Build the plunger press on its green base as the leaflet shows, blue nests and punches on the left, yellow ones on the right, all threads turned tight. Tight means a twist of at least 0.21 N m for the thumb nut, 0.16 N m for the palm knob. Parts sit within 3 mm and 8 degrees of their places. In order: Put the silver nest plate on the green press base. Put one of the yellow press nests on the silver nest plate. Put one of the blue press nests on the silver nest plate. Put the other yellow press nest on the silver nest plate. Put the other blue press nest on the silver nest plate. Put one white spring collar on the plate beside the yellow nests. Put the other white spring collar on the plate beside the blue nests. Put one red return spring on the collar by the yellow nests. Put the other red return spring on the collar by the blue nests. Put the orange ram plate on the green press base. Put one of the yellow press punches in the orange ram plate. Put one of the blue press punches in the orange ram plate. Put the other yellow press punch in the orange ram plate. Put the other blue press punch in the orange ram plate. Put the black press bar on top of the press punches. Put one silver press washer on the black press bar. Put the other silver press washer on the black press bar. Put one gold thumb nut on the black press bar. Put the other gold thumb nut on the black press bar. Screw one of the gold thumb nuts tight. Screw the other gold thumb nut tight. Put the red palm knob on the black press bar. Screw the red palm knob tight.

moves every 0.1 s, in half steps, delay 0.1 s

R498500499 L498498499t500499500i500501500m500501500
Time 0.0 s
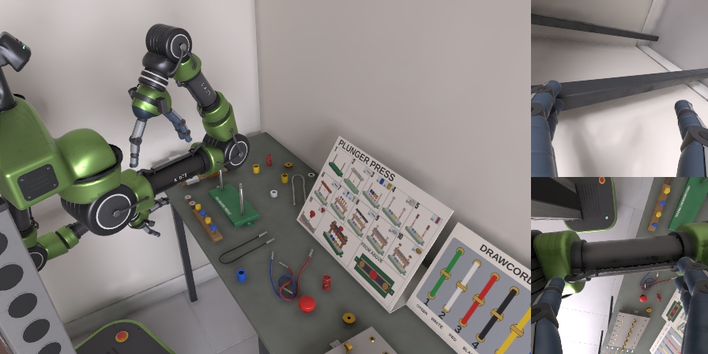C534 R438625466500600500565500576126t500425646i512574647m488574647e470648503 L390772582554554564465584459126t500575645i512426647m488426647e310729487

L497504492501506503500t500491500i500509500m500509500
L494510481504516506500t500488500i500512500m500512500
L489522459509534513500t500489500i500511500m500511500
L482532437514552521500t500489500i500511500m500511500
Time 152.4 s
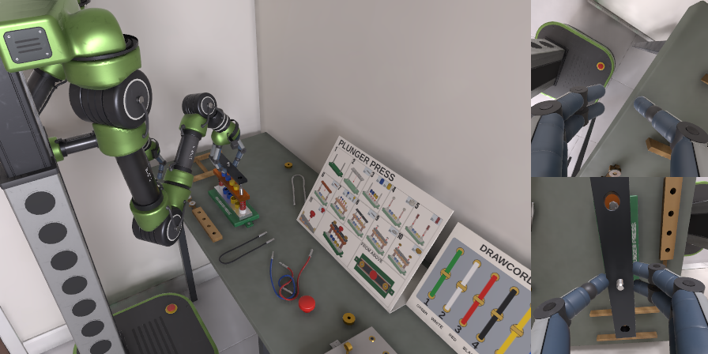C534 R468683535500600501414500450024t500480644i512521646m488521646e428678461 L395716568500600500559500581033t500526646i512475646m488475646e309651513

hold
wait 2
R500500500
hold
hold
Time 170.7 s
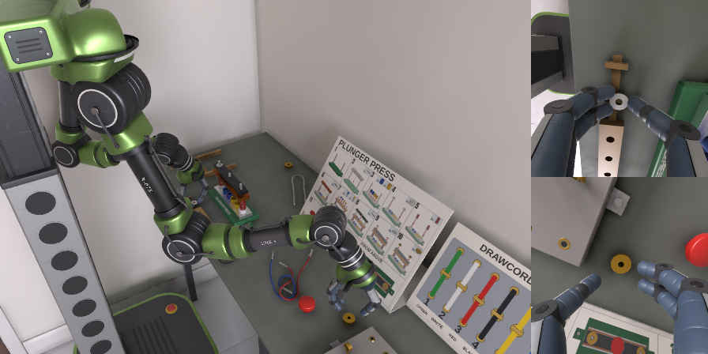C534 R547711419500600500412500547042t500470645i512529646m488529647e450675444 L435720538497600498586503550015t500518645i512486647m488486647e339674553

L516424472
L528406451
L546400439
L560400439
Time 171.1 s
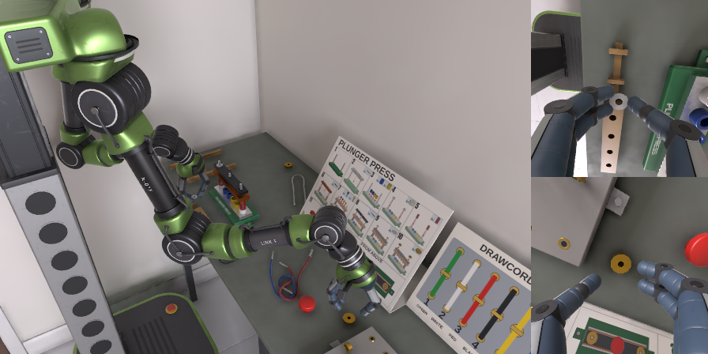C534 R547711419500600500412500547042t500470645i512529646m488529647e450675444 L437710535497600498586503550015t500518645i512486647m488486647e344676553

L577408447
L592416457
L605424466
L612432473
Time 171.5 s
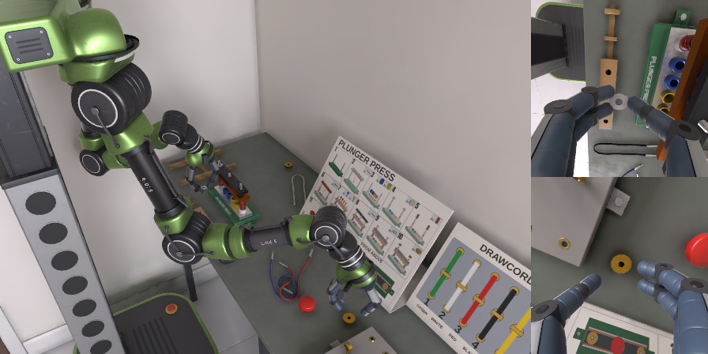C534 R548711419500600500412500547042t500470645i512529646m488529647e450675444 L449694525497600498586503550015t500518645i512486647m488486647e366679546

L614436477
L607440481
L590450485
L568460488
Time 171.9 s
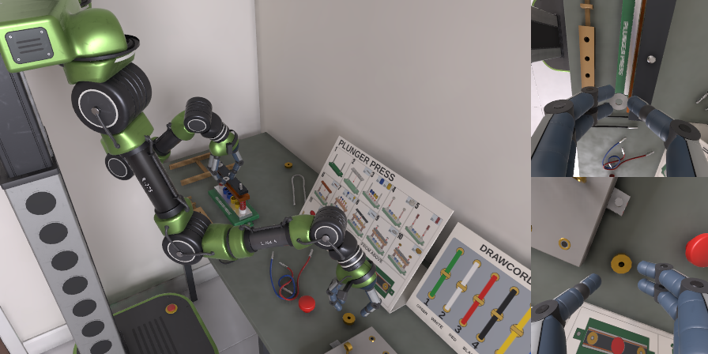C534 R548711419500600500412500547042t500470645i512529646m488529647e450675444 L469683521497600498586504550015t500518645i512486647m488486647e389676537

L539476493
hold
hold
hold
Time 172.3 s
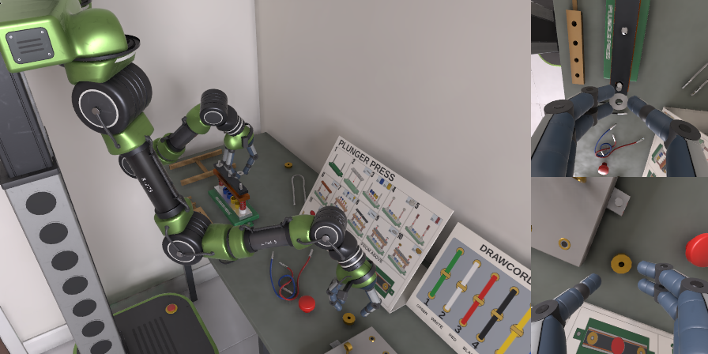C534 R548711419500600500412500547042t500470645i512529646m488529647e450675444 L478678519497600498586504550015t500518645i512486647m488486647e399673534

L496518500
L496538500
L496548500502500500500
L496544500
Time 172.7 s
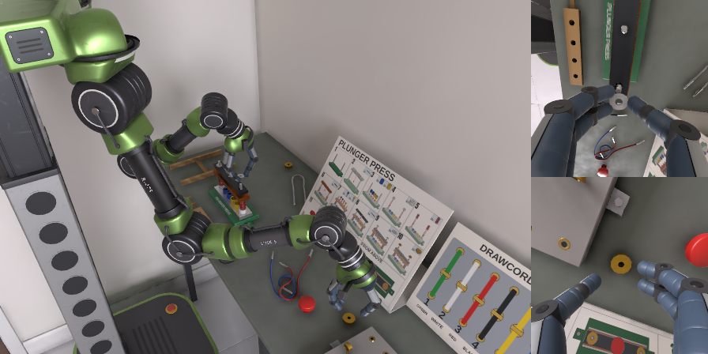C534 R547711419500600500412500547042t500470645i512529646m488529647e450675444 L478682519497600498586504550015t500518645i512486647m488486647e398674535

L496532500
L496524502
L496518502
L498516502
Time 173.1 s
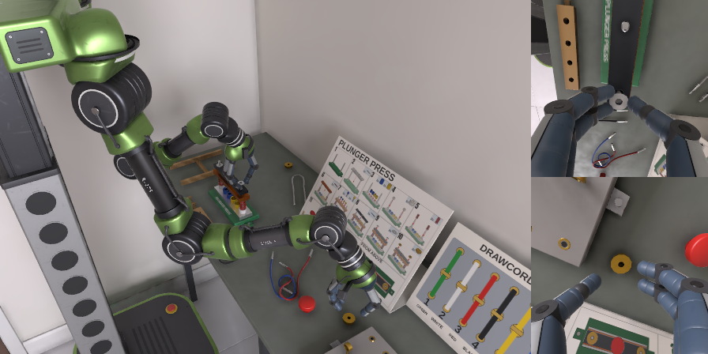C534 R547711419500600500412500547042t500470645i512529646m488529647e450675444 L478687519497600499586503550015t500518645i512486647m488486647e394675536

L498512500
hold
hold
hold
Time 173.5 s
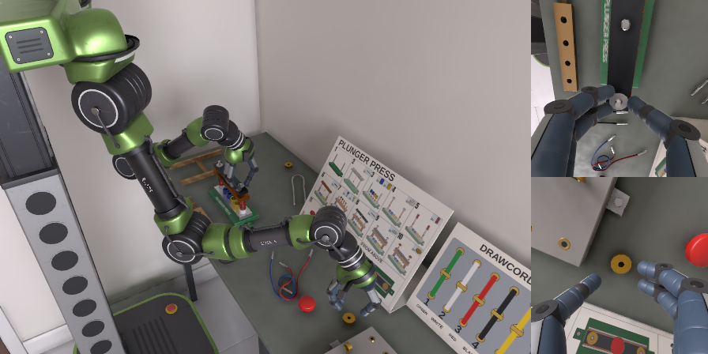C534 R547711419500600500412500547042t500470645i512529646m488529647e450675444 L478689519497600499586503550015t500518645i512486647m488486647e393675536

R496514498t500502500i500498500m500498500 Lm500501499
R494528497t500505499i500496499m500496499 Lt500499500i500501500m500501500
R492538497t500502500i500498500m500498500 Lt500501500i500499500m500499500
R494534497t500506499i500495499m500495499 Lt500502500i500498500m500498500
R496528498t500499501i500500501m500500501 Lt500504500i500496500m500496500
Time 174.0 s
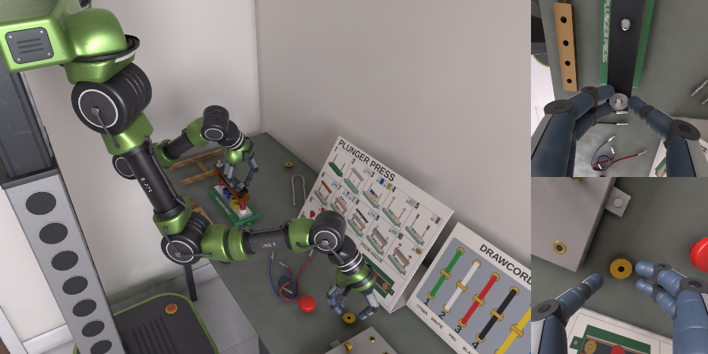C534 R547715418500600500412500547036t500473645i512526646m488526646e449676444 L478689519497600499586503550015t500518645i512486647m488485647e393675536

R498522498498500498500 Lt500505500i500495500m500495500
R498516500 Lt500505500i500492500m500492500
Rt500499500m500501500
hold
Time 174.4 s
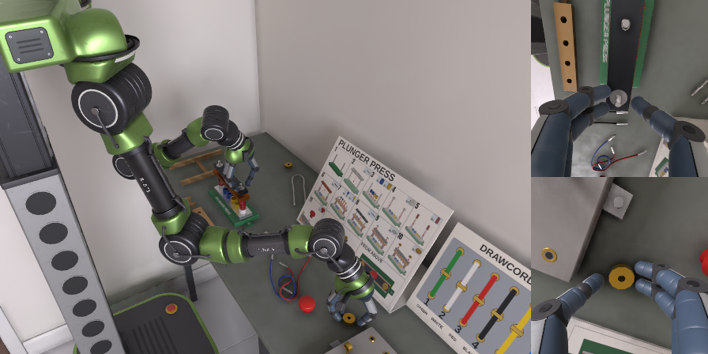C534 R547719418500600500412500547036t500473646i512526647m488526647e448676444 L478689519497600499586503550024t500522645i512481647m488481647e393675536

hold
hold
Rt500504500i500495500m500495500 L498476502t500504500i500496500m500497500
Rt500505500i500494500 L499452506t500505500i500495500m500495500
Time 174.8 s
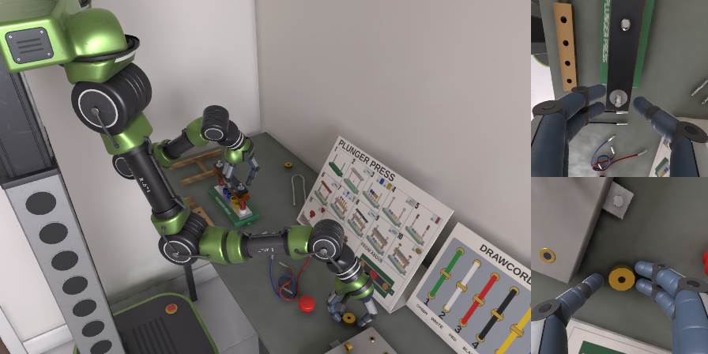C534 R547720418500600500412500547037t500473645i512526647m488526647e447676445 L478689519497600499586503550032t500525645i512476647m488476647e393675536

Rt500505500m500495500 L509436525t500505500
Rt500505500i500495500m500495500 L522440549
Rt500504499i500496499m500497499 L537472577
R498492502t500512496i500490497m500490497 L549506599500498498500
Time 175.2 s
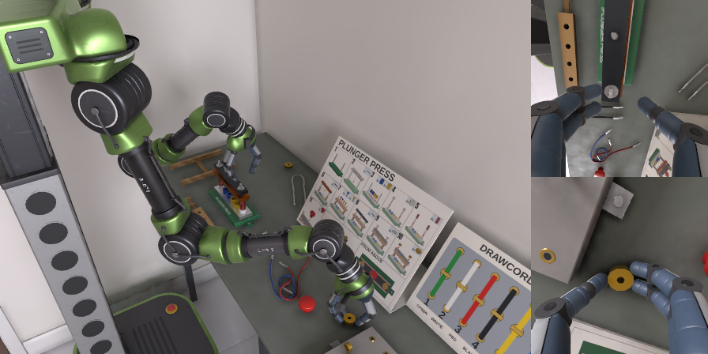C534 R547720418500600500412500547024t500479645i512520647m488520647e447676445 L480680524497600499586503550041t500530646i512471647m488471647e398674536

R498472502t500512496i500489497 L553536609
R493448507t500508497i500492497m500494498 L555550613
R474430533500490500500t500508497i500492497m500493498 L555554611
R452428565500482500500m500494498 L555556611
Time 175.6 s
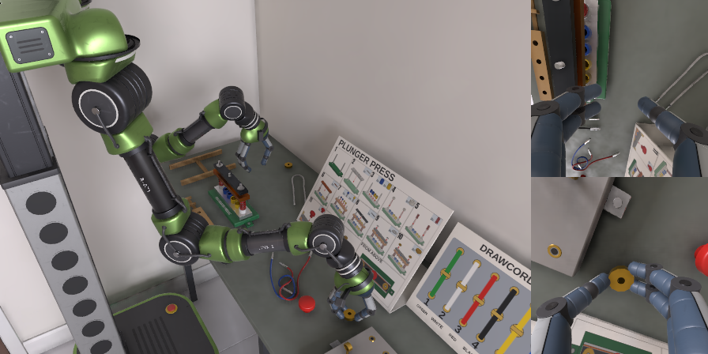C534 R547715419501600500412501547020t500481645i512519646m488518646e448676444 L489686542497600499586503551042t500530646i512471647m488471647e401673541

R434438593500474500500t500507498i500493498 L555556611500498496500
R425446606500470500500t500509497i500492497m500493498 L555556613
R422454611502468500500t500510496i500490497m500492497 L555556613502498496500
R420458613502466502500t500511496m500491497 L557556612
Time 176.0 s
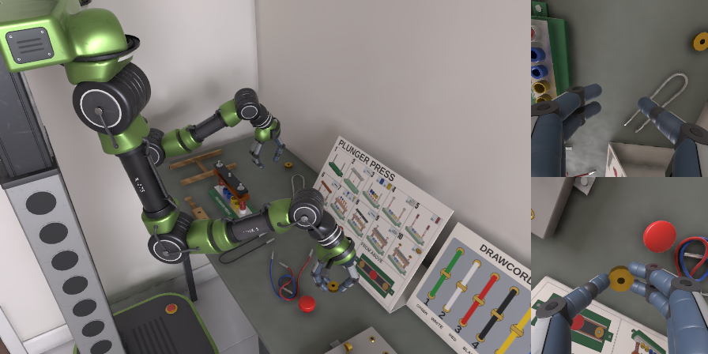C534 R536705433501600499406501533020t500481644i512518646m488518646e440678448 L499695560497600499586503552042t500530646i512471647m488471647e405672547

R420458615502466502500i500489497 L557554612502500496500
R420458613500466502500t500511496m500490497 L555554609
R420458615500468500500 L550550603501498494500
R420460613502468500500 L544544590
